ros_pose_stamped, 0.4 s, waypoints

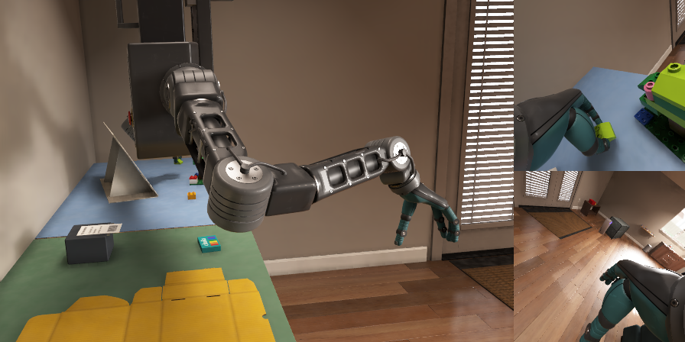R 506 -406 926, 0 0 -100, 100 0 0, 96, tips 15 -12 123, 21 106 124, 4 106 125, -13 107 122. L 101 932 866, 0 1 -100, -45 -89 -1, 16, tips 15 -24 124, 15 -65 125, 7 -44 65, -10 -41 58. Base. Camera -94 -1312 1334, 24 94 -23, 97 -25 -3
right_pose: {position: {x: 0.5060, y: -0.4062, z: 0.9264}, orientation: {x: -0.707, y: -0.707, z: 0.000, w: 0.000}}
right_gripper: {position: 0.0960}
right_thumb: {thumb_x: 0.0150, thumb_y: -0.0121, thumb_z: 0.1231}
right_index: {index_x: 0.0211, index_y: 0.1057, index_z: 0.1242}
right_middle: {middle_x: 0.0040, middle_y: 0.1063, middle_z: 0.1253}
right_ring: {ring_x: -0.0125, ring_y: 0.1067, ring_z: 0.1216}
left_pose: {position: {x: 0.1006, y: 0.9320, z: 0.8660}, orientation: {x: -0.972, y: 0.234, z: 0.000, w: 0.003}}
left_gripper: {position: 0.0159}
left_thumb: {thumb_x: 0.0149, thumb_y: -0.0238, thumb_z: 0.1242}
left_index: {index_x: 0.0155, index_y: -0.0651, index_z: 0.1254}
left_middle: {middle_x: 0.0068, middle_y: -0.0443, middle_z: 0.0653}
left_ring: {ring_x: -0.0103, ring_y: -0.0412, ring_z: 0.0577}
base: {forward: 0.0000, left: 0.0000, turn_left: 0.000}

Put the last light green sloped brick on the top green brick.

right_pose: {position: {x: 0.5060, y: -0.4064, z: 0.9265}, orientation: {x: -0.707, y: -0.707, z: 0.000, w: 0.000}}
right_thumb: {thumb_x: 0.0149, thumb_y: -0.0120, thumb_z: 0.1231}
left_pose: {position: {x: 0.1010, y: 0.9322, z: 0.8734}, orientation: {x: -0.972, y: 0.234, z: -0.001, w: 0.003}}
left_gripper: {position: 0.0011}
left_thumb: {thumb_x: 0.0169, thumb_y: -0.0388, thumb_z: 0.1212}
left_index: {index_x: 0.0174, index_y: -0.0509, index_z: 0.1212}
left_middle: {middle_x: 0.0069, middle_y: -0.0453, middle_z: 0.0628}
left_ring: {ring_x: -0.0103, ring_y: -0.0426, ring_z: 0.0559}
base: {forward: 0.0000, left: 0.0002, turn_left: 0.000}
